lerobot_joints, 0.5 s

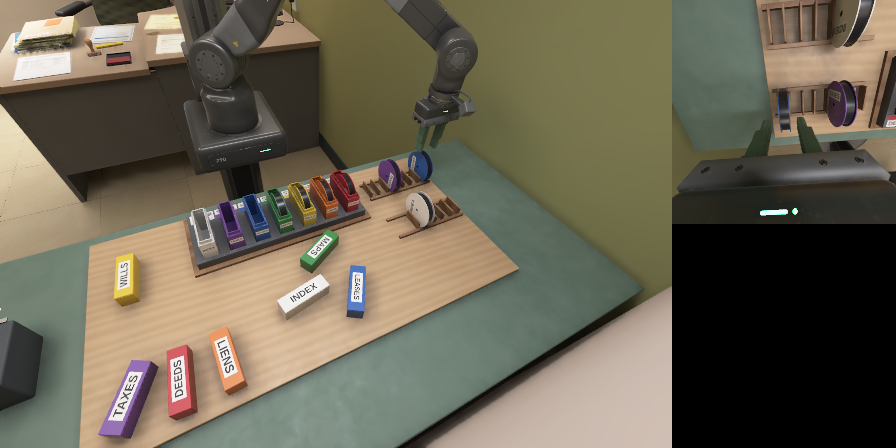R joints -56 48 74 0 58 55, 426 434 124, 0 0 -100, 2 -100 0, 36. Torso joints 459. Base. Camera 942 -89 575, -59 31 -75, 42 91 4
{"j1.pos": -56.4, "j2.pos": 48.1, "j3.pos": 74.4, "j4.pos": 0.1, "j5.pos": 57.8, "j6.pos": 55.2, "grip.pos": 33, "t1.pos": 458.7, "forward.pos": 0.0, "left.pos": 0.0, "turn_left.pos": 0.0}

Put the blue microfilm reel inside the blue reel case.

{"j1.pos": -56.3, "j2.pos": 48.6, "j3.pos": 74.7, "j4.pos": 0.2, "j5.pos": 56.8, "j6.pos": 55.0, "grip.pos": 33, "t1.pos": 458.6, "forward.pos": 0.0, "left.pos": 0.1, "turn_left.pos": 0.0}
